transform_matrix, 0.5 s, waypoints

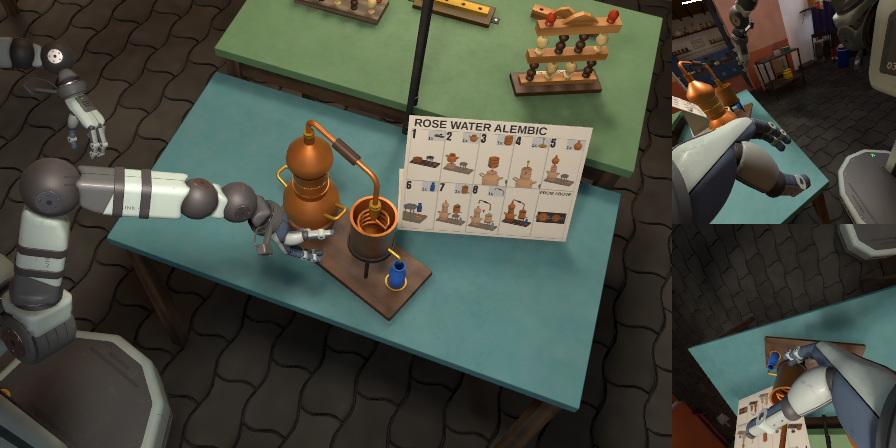R 505 -518 321, 58 -78 -23, -9 23 -97, 81, tips 12 -10 103, 20 89 104, 5 89 105, -8 34 55. L 420 81 236, -50 -10 -86, -14 99 -3, 45, tips 13 -11 105, 20 -68 105, 5 -68 105, -8 -34 56. Base. Camera -2 -906 1427, 43 30 -85, 60 -80 1
right matrix: -0.807 -0.087 0.584 0.505 -0.587 0.226 -0.778 -0.518 -0.064 -0.970 -0.233 0.321; gripper: 0.081; thumb: 0.012 -0.010 0.103; index: 0.020 0.089 0.104; middle: 0.005 0.089 0.105; ring: -0.008 0.034 0.055
left matrix: -0.852 -0.143 -0.503 0.420 -0.106 0.989 -0.102 0.081 0.512 -0.034 -0.858 0.236; gripper: 0.045; thumb: 0.013 -0.011 0.105; index: 0.020 -0.068 0.105; middle: 0.005 -0.068 0.105; ring: -0.008 -0.034 0.056
base: 0.000 0.000 0.000

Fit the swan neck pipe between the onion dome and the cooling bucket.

right matrix: -0.808 -0.088 0.583 0.497 -0.586 0.222 -0.779 -0.524 -0.061 -0.971 -0.231 0.317; thumb: 0.012 -0.011 0.103; index: 0.020 0.089 0.105
left matrix: -0.852 -0.143 -0.503 0.420 -0.106 0.989 -0.102 0.081 0.512 -0.033 -0.858 0.236; ring: -0.008 -0.034 0.055
